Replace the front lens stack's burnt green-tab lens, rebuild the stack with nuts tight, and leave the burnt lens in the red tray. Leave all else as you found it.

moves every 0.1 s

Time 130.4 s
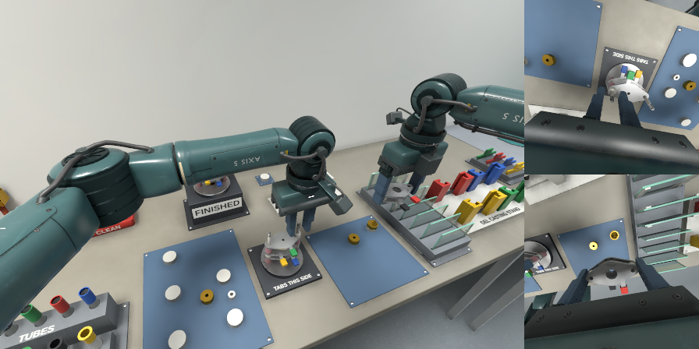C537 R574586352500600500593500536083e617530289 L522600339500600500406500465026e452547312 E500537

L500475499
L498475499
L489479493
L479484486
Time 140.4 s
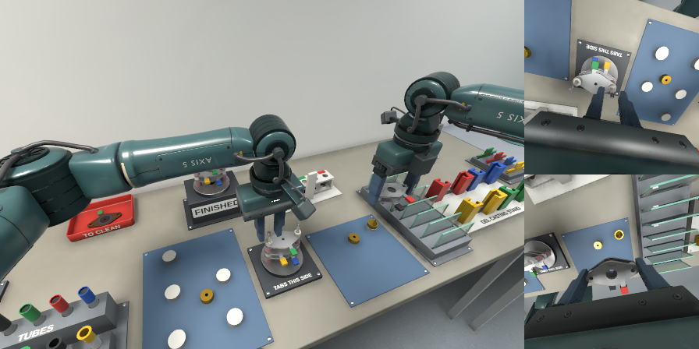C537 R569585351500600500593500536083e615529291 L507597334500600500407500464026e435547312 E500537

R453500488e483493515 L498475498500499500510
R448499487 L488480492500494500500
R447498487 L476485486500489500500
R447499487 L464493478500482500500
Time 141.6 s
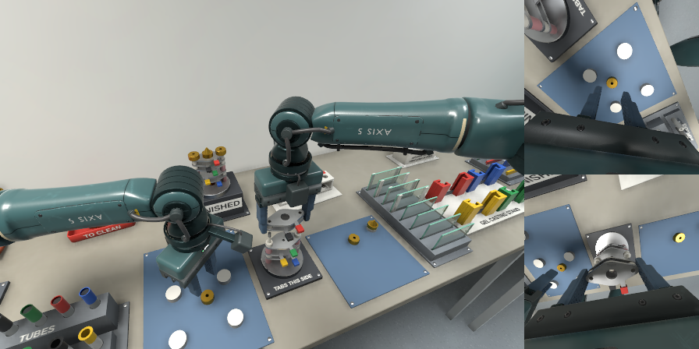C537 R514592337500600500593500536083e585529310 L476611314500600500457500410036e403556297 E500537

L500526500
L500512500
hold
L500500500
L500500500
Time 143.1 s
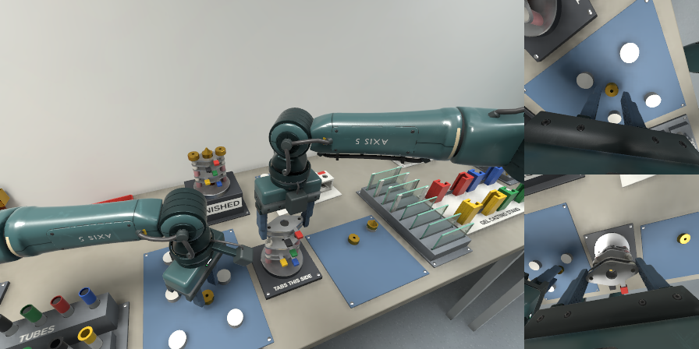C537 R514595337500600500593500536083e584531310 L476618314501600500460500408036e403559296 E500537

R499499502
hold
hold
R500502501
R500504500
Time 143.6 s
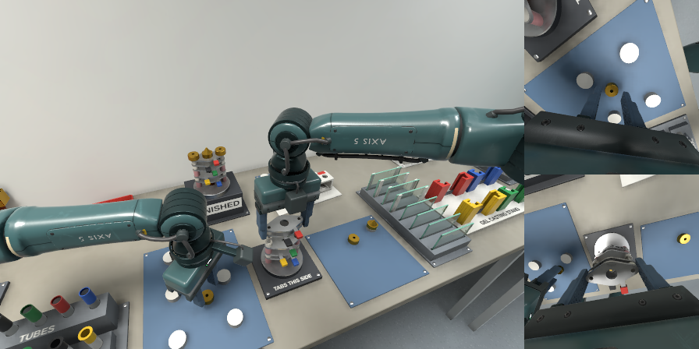C537 R514596337500600499593500536083e584531310 L476618314501600500460500408036e403559296 E500537

R500507500
R500506500
R500504500
hold
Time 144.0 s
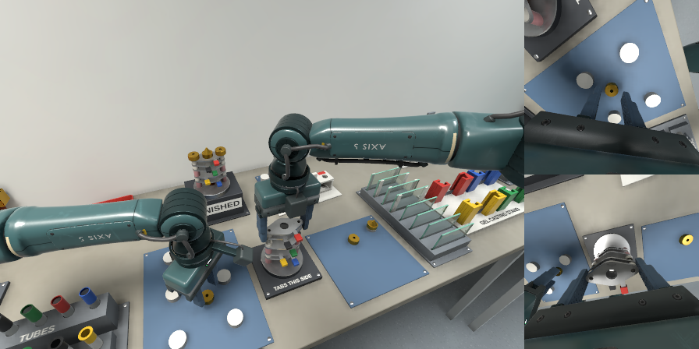C537 R514598337500600500593500536083e584532310 L476618314501600500460500408036e403559296 E500537

hold
R501502499
R502501498
R502501499
R501501501
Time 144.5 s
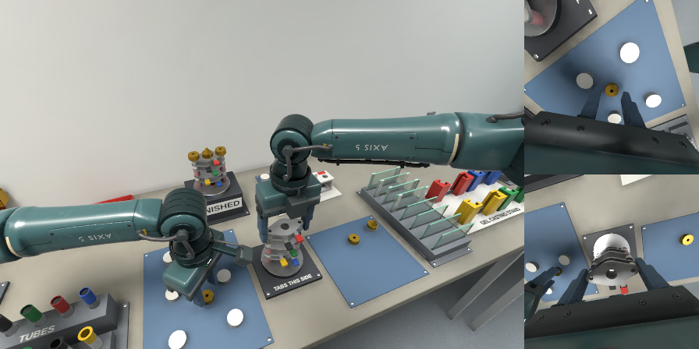C537 R515598337500600500593500536083e585532310 L476618314501600500460500408036e403559296 E500537

R500500502
R499500502
R498499501
R498499500
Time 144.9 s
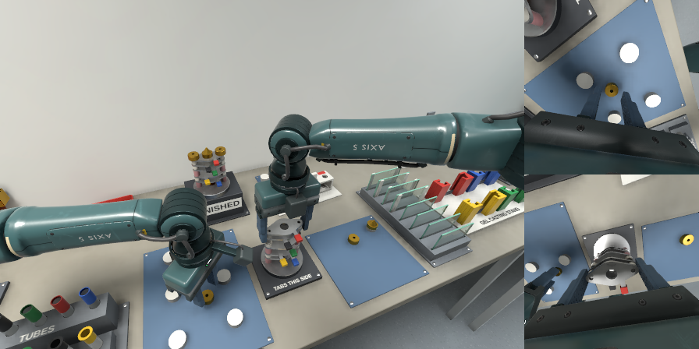C537 R514598337500600499593500536083e584533310 L476618314500600500460500408036e403559296 E500537

R498499499
R499499498
R500499499
R501499499
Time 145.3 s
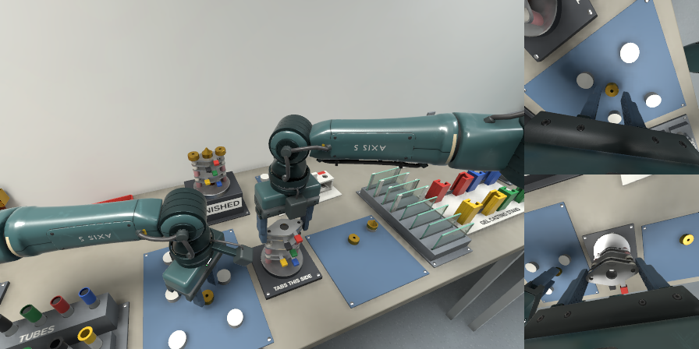C537 R514598337500600500593500536083e584532310 L476618314501600500460500408036e403559296 E500537

R500500500
R500501501
hold
R500500500
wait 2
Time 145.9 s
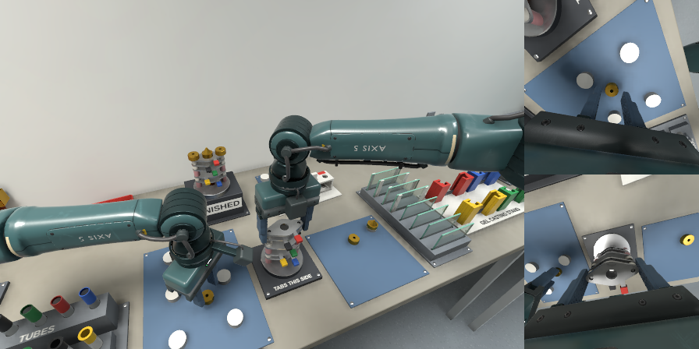C537 R514598337500600500593500536083e584533310 L476618314501600500460500408036e403559296 E500537

R500501500
R500503500
R500504500
R500505500
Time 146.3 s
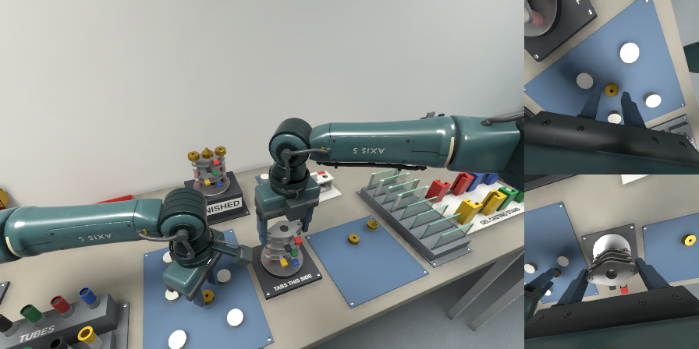C537 R514600337500600500593500536083e584533310 L476618314501600500460500408036e403559296 E500537

R500505500
R500505500
R500503500
hold
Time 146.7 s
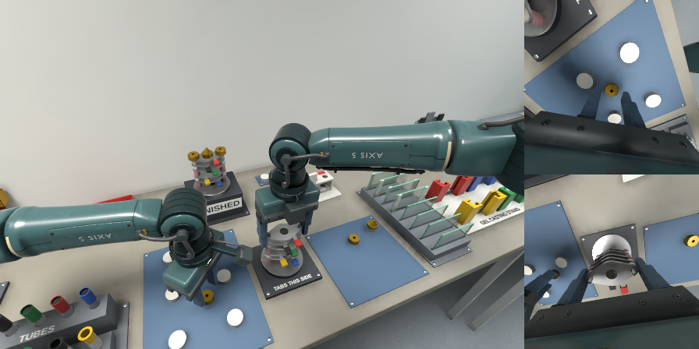C537 R514602337500600500593500536083e584534310 L476618314501600500460500408036e403559296 E500537

hold
R500500500500499500512 L500508500
L500515500
R500500500500500500500 L500515499
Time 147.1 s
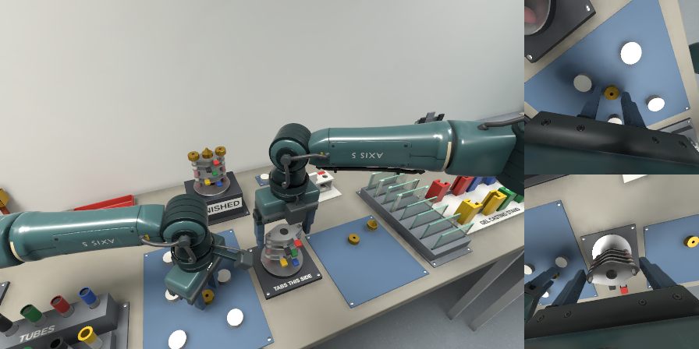C537 R514602337500600500593500537095e584535310 L476622314500600500460500409036e403561296 E500537

L500511500
hold
L500502500
hold
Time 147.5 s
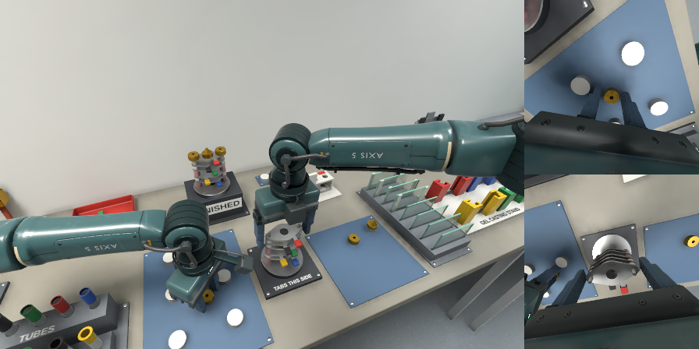C537 R514602337500600500593500537095e584535310 L476624314501600500460500408036e403562296 E500537

L500500500500500500485
hold
hold
hold
R500498500
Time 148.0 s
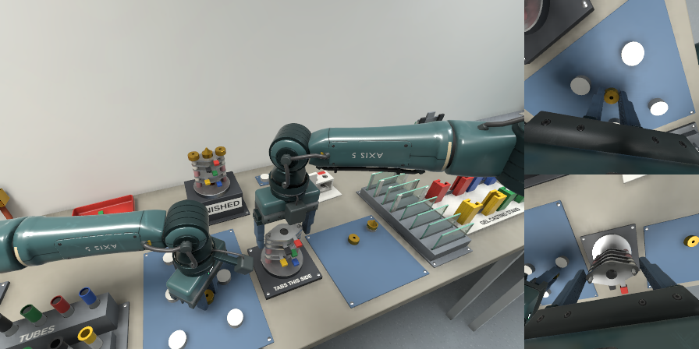C537 R514602337500600500593500537095e584534310 L476624314501600500460500408025e403562296 E500537

R500493500
R500486500
R500481500
R500478500 L500493500
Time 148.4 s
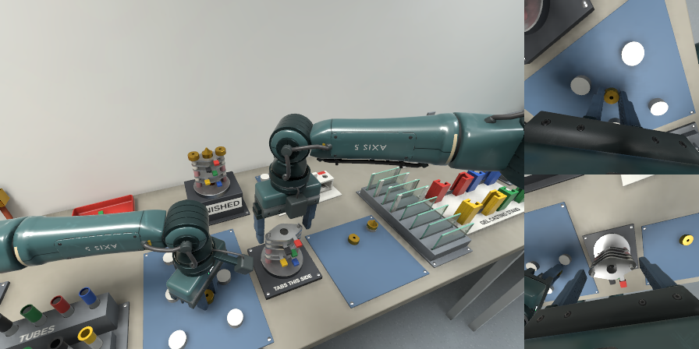C537 R514597337500600500593500537095e585532310 L476624314501600500460500408025e403562296 E500537

R500477500 L500480500500500501500
R507478503500500500460 L500465500500497501500
R519483506500501500460 L500453499500493500500
R533489511500502500460e525493489 L502446501500489500500
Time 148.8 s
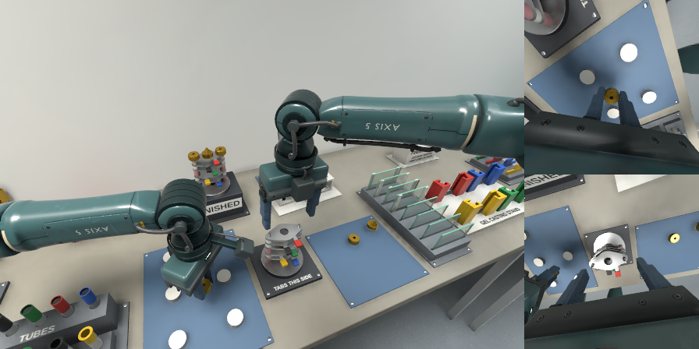C537 R518588338500600500593500536081e588528308 L476611314500600500464500407025e403557297 E500537

R545497514500502500460e529497487 L506444503500487500500
R551501516500502500464 L516451509500486500500
R553503517500502500500 L528463517500486500500e529479520
R553506517500503500500 L539477524499486500500
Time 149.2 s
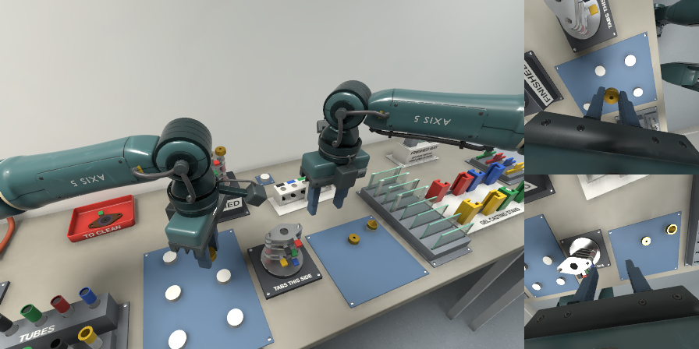C537 R538587345499600500594501533045e601528302 L482590318500600500483500401025e410547303 E500537

R552511517500503499500 L546490528500486500500
R546522515500502499500 L548499529500486500500
R535535511500502500500 L546504529501487500500
R523546507500502500500 L536509523501490500500
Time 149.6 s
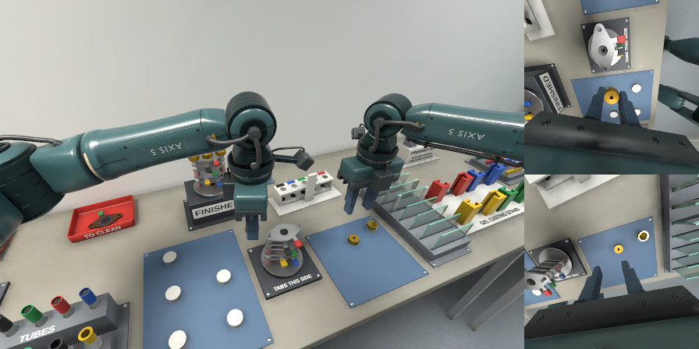C537 R557596351499600500595501530036e609534297 L501588330499600499503499400025e430545311 E500537

R511551503500502500500 L520515513
R503545501 L507515505
R499532500 L501508501500500499500
R500518499501500499500
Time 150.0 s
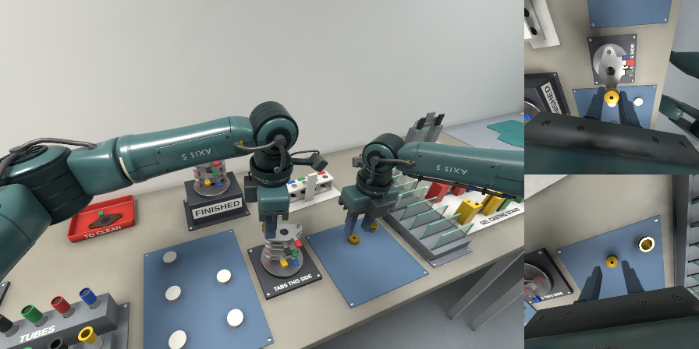C537 R560615352499600499596501528036e609542297 L507593333499600500508500400025e436547312 E500537

L500500500
hold
hold
hold
hold
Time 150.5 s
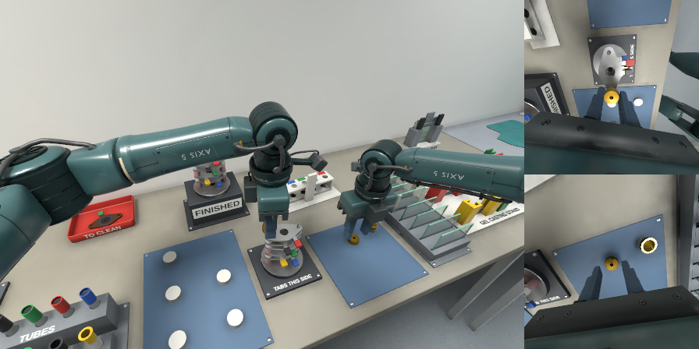C537 R560616352500600500596500528036e609542297 L507593333500600500508500400025e436547312 E500537

L500502500
L500504500
L500506500
L500505500
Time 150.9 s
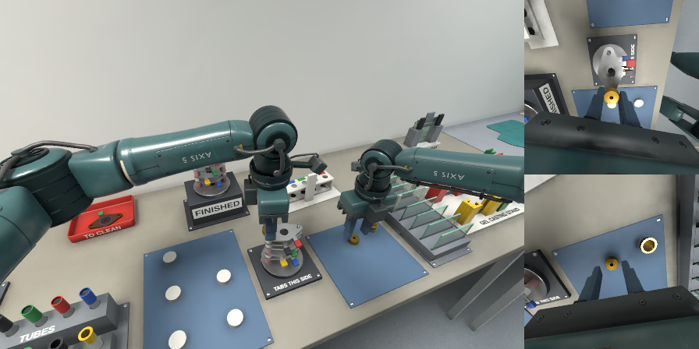C537 R560616352500600500596500528036e609542297 L507595333500600500508500400025e436548312 E500537

L500504500
L500503500
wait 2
L500502502
L500501503
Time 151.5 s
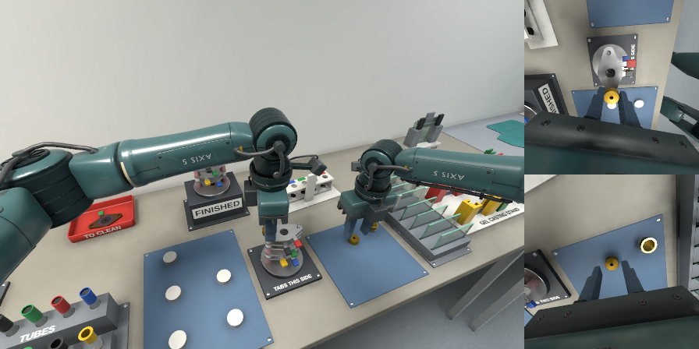C537 R560616352500600500596500528036e609542297 L507595333500600500508500400025e436548312 E500537

L498501502
L497501499
L497501498
L499501497
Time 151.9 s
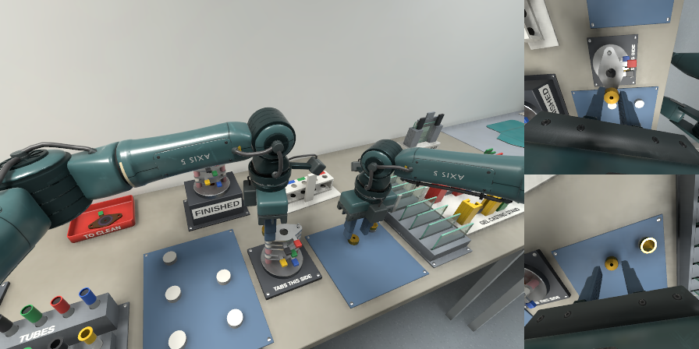C537 R560616352500600500596500528036e609542297 L507595333500600500508500400025e435548312 E500537

L500501497
L503501499
L503501501
L502501502
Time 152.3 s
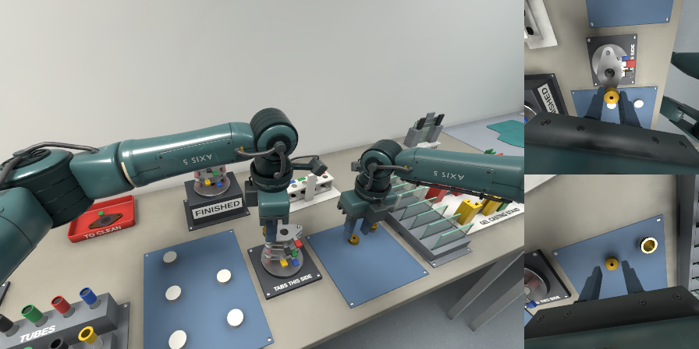C537 R560616352500600500596500528036e609542297 L507595333499600500508500400025e436548312 E500537

L500501502
L499500501
L498501500
L499502499
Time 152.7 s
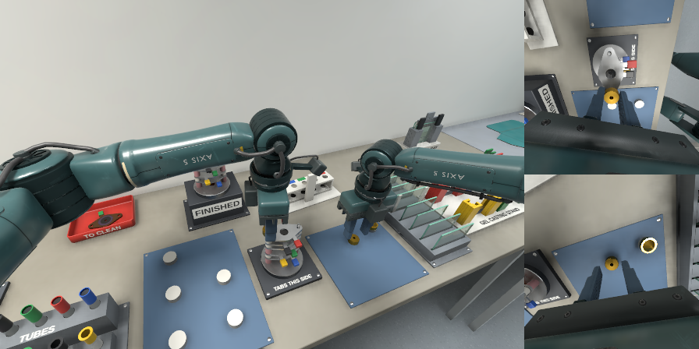C537 R560616352500600500596500528036e609542297 L507596333500600500508500400025e436548312 E500537

hold
hold
hold
R500508500 L500502500
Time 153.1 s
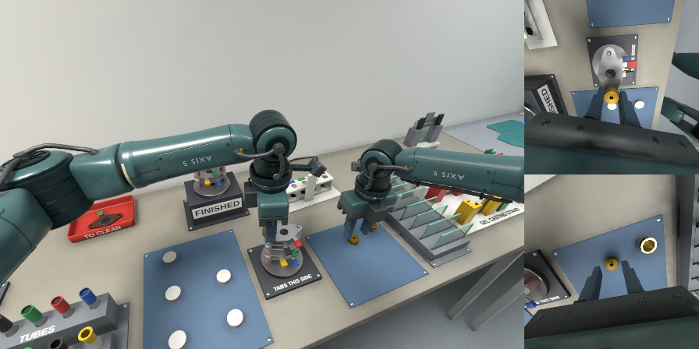C537 R560616352500600500596500528036e609542297 L507596333500600500508500400025e435548312 E500537

R500515500e497504502 L500504500500504500500
R500516500e497504502 L501504501500523500500
R500510500500500500485e498503501 L500501501500544500500
R500506500e499502501 L500501500501556500500
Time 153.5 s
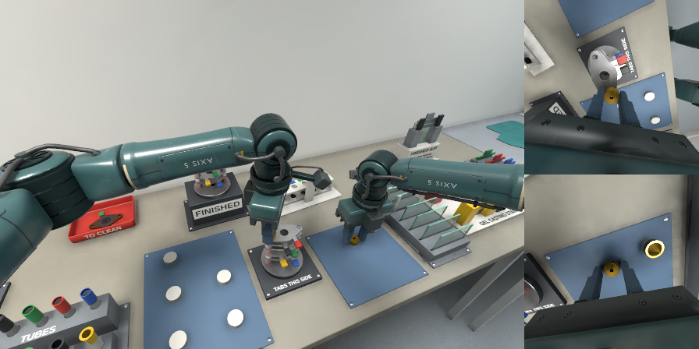C537 R560623352500600500596500528030e608545298 L507598333500600500466500406025e436549312 E500537

L500501501501559500500
L500501501500558500500
L501501501500558500500
L501501501501558500500
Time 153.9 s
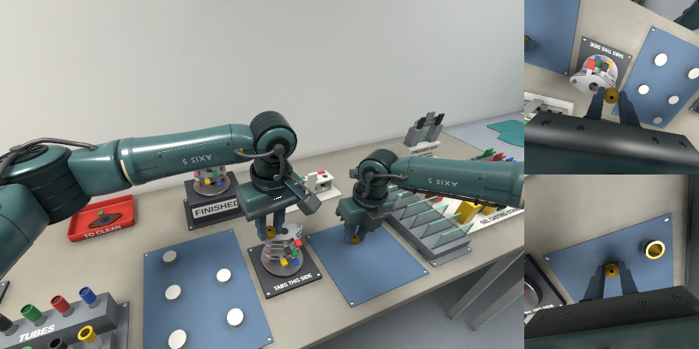C537 R560622352500600500596500528025e608544298 L507597333500600500407500463025e435547312 E500537

R500498500 L501501501501558500500
R500488500 L501501501501558500500
R500474501 L501501501500559500500
R500459501 L501501501500558500500
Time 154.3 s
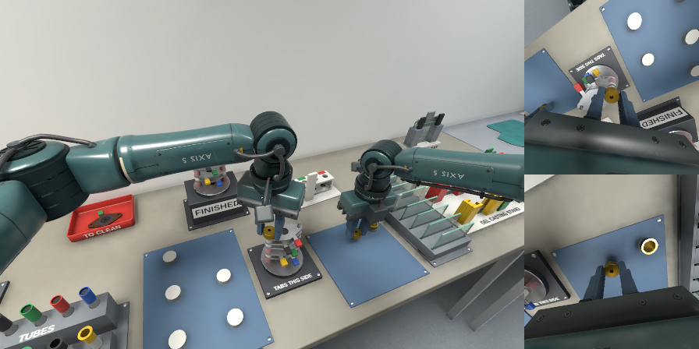C537 R560615352500600500596500528025e609541298 L507597333500600500411500545025e435545312 E500537

R500449501500499500500 L501501500500558500500
R502445501 L501501500500559500500
R507448500499499500500 L501501500500559500500
R520457500499499500500 L501501500500558500500
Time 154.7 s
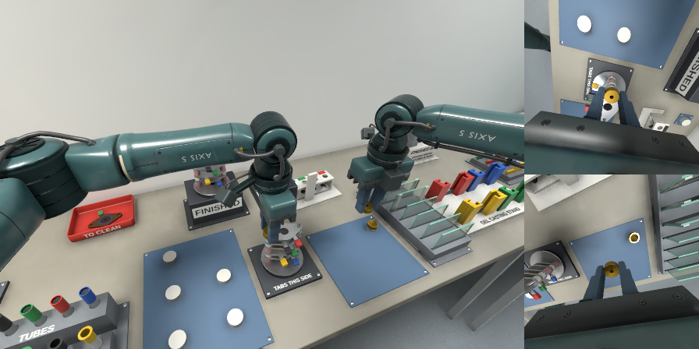C537 R562592352500600500596500530025e611533295 L507597333500600500474500597025e435544312 E500537

R532468501500499500500 L501501500500558500500
R532484501 L501501500500558500500
R524494501 L501501500500558500500
R512500501 L501501500500559500500
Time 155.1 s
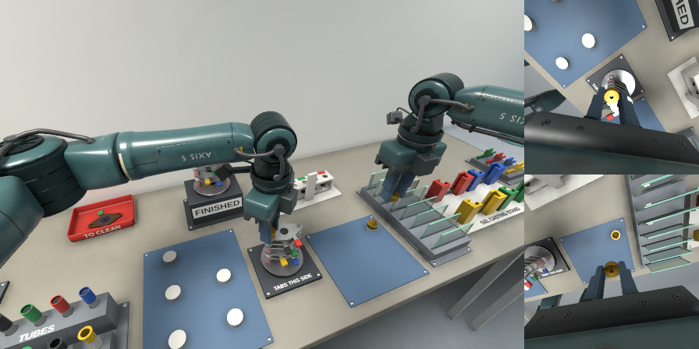C537 R574586352500600500595500530025e617530290 L507597333500600500555500584025e435543312 E500537

R504500500 L501501500500559500500
L501501500500558500500
R500500500 L501501500500558500500
L501501500500559500500
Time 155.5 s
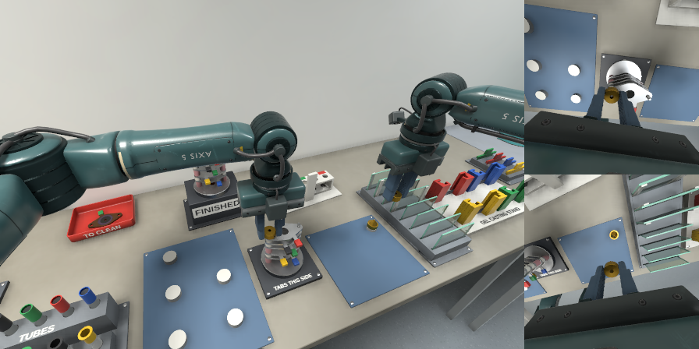C537 R574586352500600500595500530025e617530290 L507597333500600500599500515025e435543312 E500537

L501501500500558500500
L501501500500558500500
L501501501500558500500
L501501501500559500500
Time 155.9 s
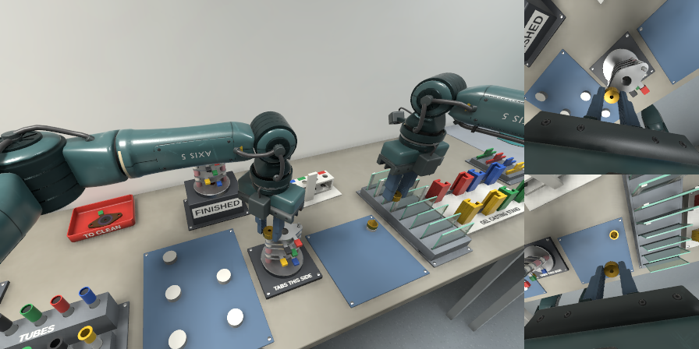C537 R574586352500600500595500530025e617530290 L507597333500600500577500436025e435542312 E500537

L501501500500555500510
L501501500500535500506
L501501500500513500500
hold
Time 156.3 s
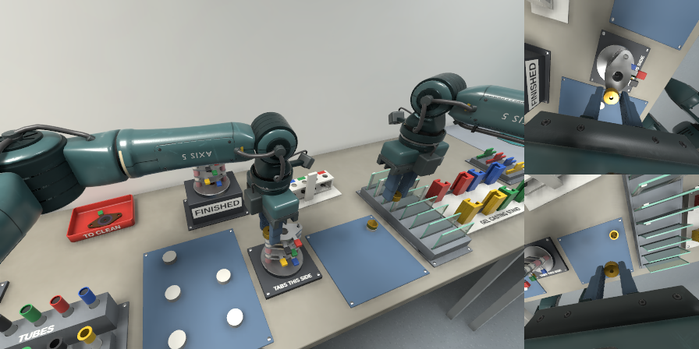C537 R574586352500600500595500530025e617530290 L507597333500600500544500410031e435542312 E500537

L500500500
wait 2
L500500500500476500500
L500500500500451500500
L500500500500439500500
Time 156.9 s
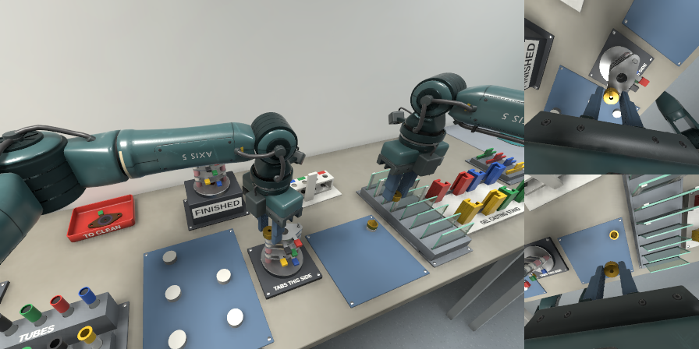C537 R574586352500600500595500530025e617530290 L507597333499600500572500430031e435542312 E500537

L500500500500438500500
L500500500500438499500
L500500500500438499500
L500500500500438500500
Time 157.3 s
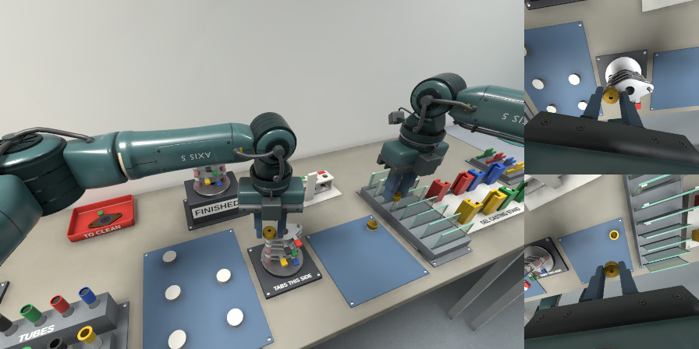C537 R574586352500600500595500530025e617530290 L507597333500600500599500512031e435543312 E500537

L500500500500438500500
L500500500500438500500
L500500500500438500500
L500500500500438500500
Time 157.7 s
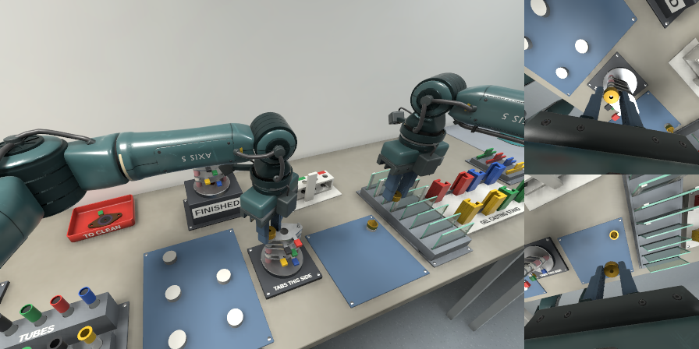C537 R574586352500600500595500530025e617530290 L507597333500600500553500585031e435543312 E500537

L500500500500438499500
L500500500500439499500
L500499500500439500500
L500499500499438500500
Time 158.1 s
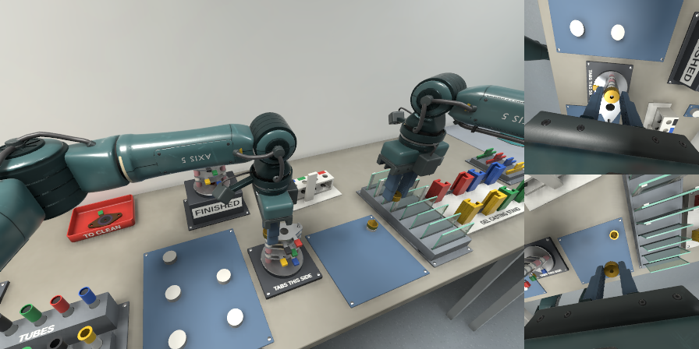C537 R574586352500600500595500530025e617530290 L507597333500600500467500594031e435544312 E500537

L500500500500437500500
L500501500500438500500
L500500500500439500500
L500500500500438499500
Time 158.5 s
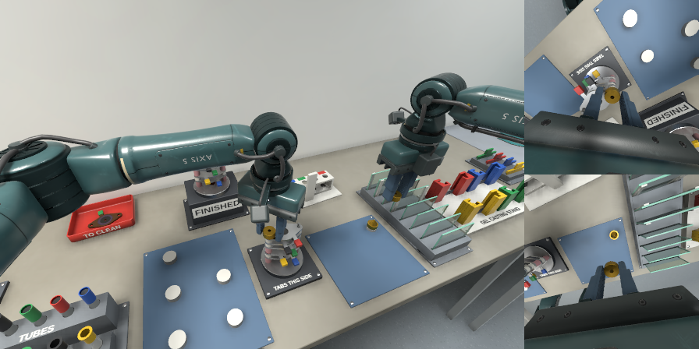C537 R574586352500600500595500530025e617530290 L507597333500600500406500533031e435545312 E500537

L500500500500438499500
L500500500500438500500
L500500500500438500500
L500500500500438500500
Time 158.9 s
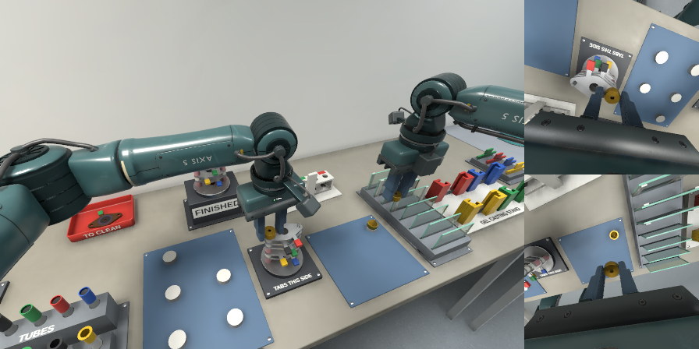C537 R574586352500600500595500530025e617530290 L507597333500600501415500447031e435547312 E500537

L500500500499438500500
L500499500499438500500
L500500500500442500490
L500500500500463500500
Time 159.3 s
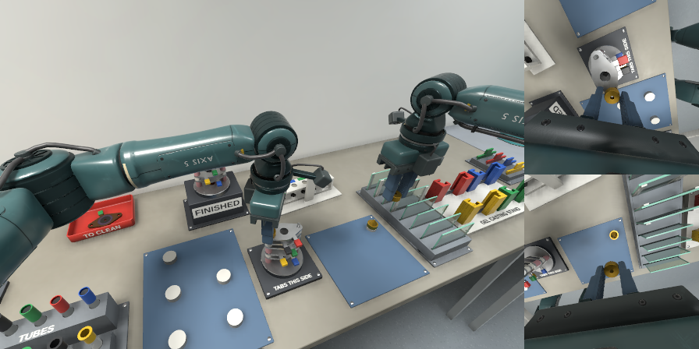C537 R574586352500600500595500530025e617530290 L507597333499600500487500401030e436548312 E500537

L500500500500486500500
hold
L500500500500504500500
L500500500500525500500
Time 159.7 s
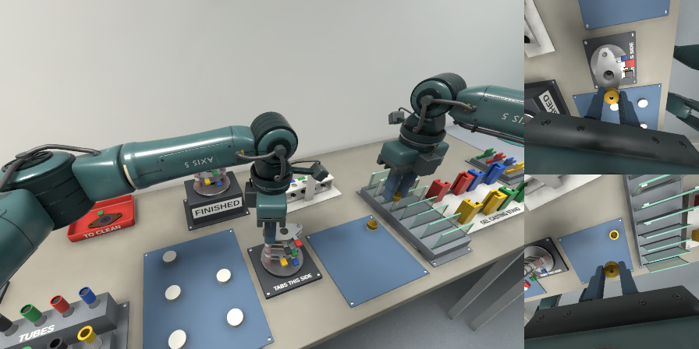C537 R574586352500600500595500530025e617530290 L507597333499600500497500400025e436549312 E500537

L500500500500548500500
L500500501500560500500
L500500501500561500500
L500500501500561500500
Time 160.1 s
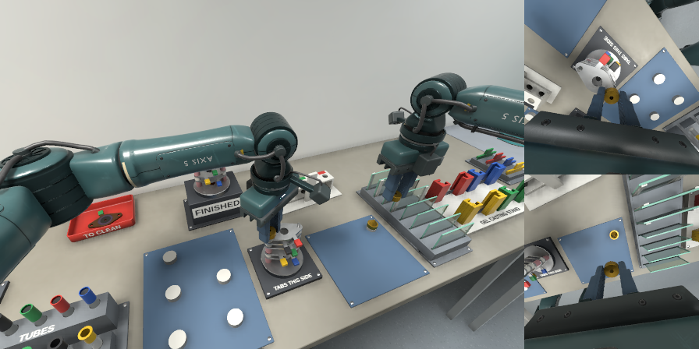C537 R574586352500600500595500530025e617530290 L507597333500600500428500430024e436547312 E500537

L500500501501562500500
L501500501501562500500
L501500501500561500500
L501500501500562500500
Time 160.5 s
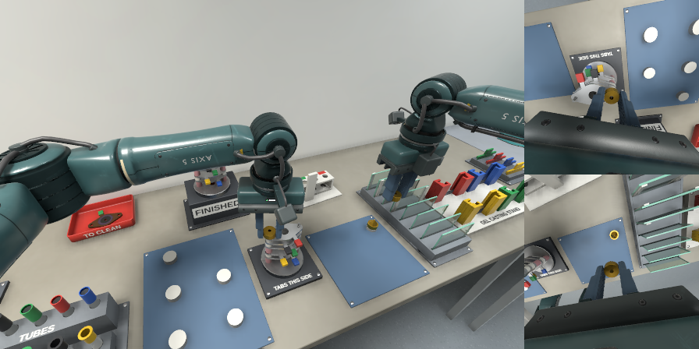C537 R574586352500600500595500530025e617530290 L507597333500600500401500512024e435546312 E500537

L501500501501562500500
L501500501501562500500
L501500501500562500500
L502500501500562500500
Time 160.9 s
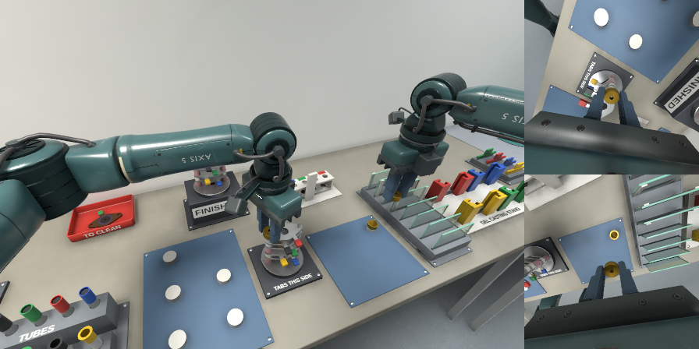C537 R574586352500600500595500530025e617530290 L507597333500600500447500585024e435545312 E500537

L502500501500562500500
L502500501500562499500
L502500500500562499500
L502500500500562499500
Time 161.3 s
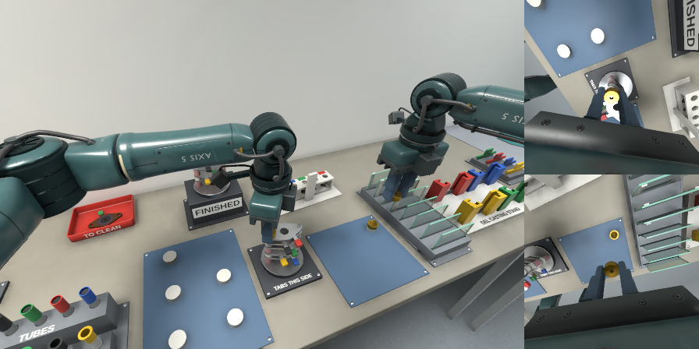C537 R574586352500600500595500530025e617530290 L507597333500600500533500594024e435544312 E500537

L502500500500562500500
L502500500500562500500
L502500500500562500500
L501500500500562500500
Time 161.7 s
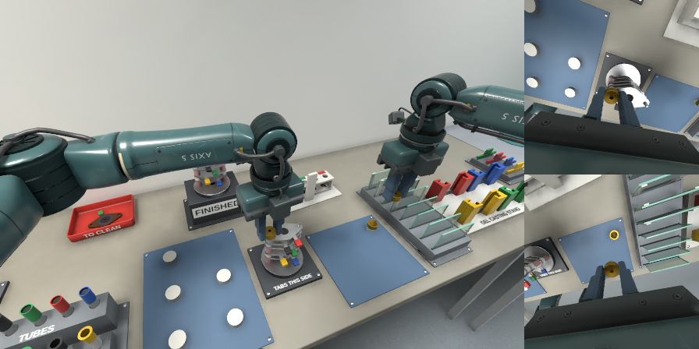C537 R574586352500600500595500530025e617530290 L507597333500600500594500533024e435543312 E500537

L501500500500563500500
L501500500500562500500
L501500500500562500500
L501500500500562500500
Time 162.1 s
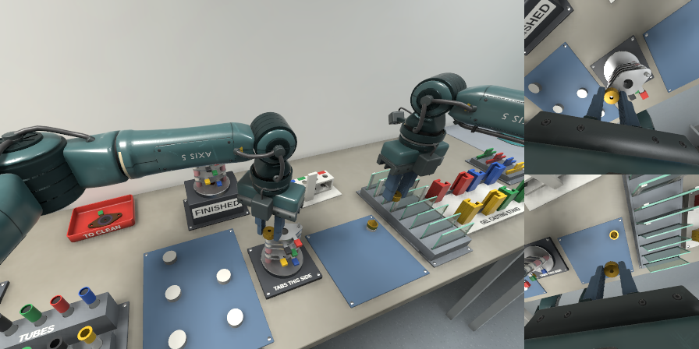C537 R574586352500600500595500530025e617530290 L507597333500600500585500447024e435542312 E500537

L501500500500558500510
L501500500500537500506
L500500500500515500500
hold
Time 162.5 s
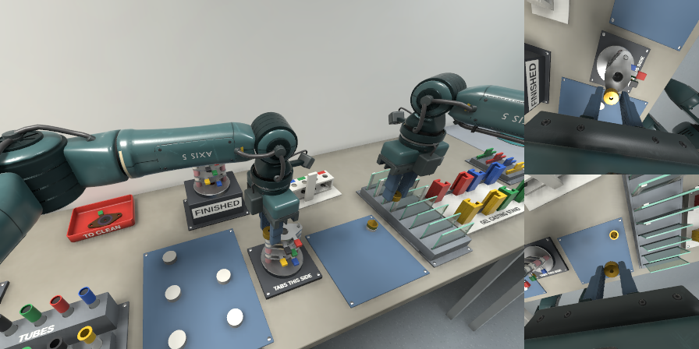C537 R574586352500600500595500530025e617530290 L507597333500600500544500410030e435542312 E500537

R500500500
hold
hold
L500500500500475500500
L500500500500450500500
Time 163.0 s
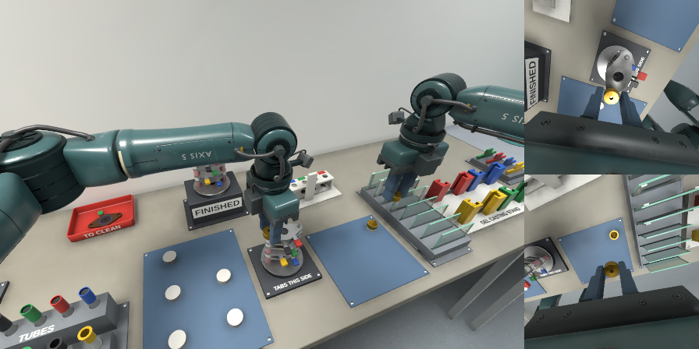C537 R574586352500600500595500530025e617530290 L507597333500600500555500416030e435542312 E500537

L500500500500439500500
L500500500500438500500
L500500500500438500500
L500500500500438499500
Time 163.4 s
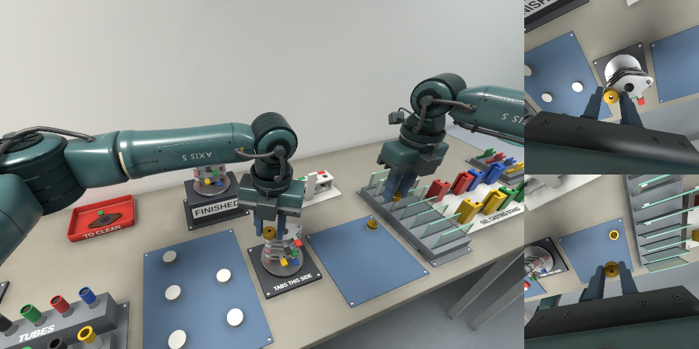C537 R574586352500600500595500530025e617531290 L507597333500600500600500490030e435543312 E500537

L500500500500438499500
L500500500499438500500
L500500500499438500500
L500500499500438500500
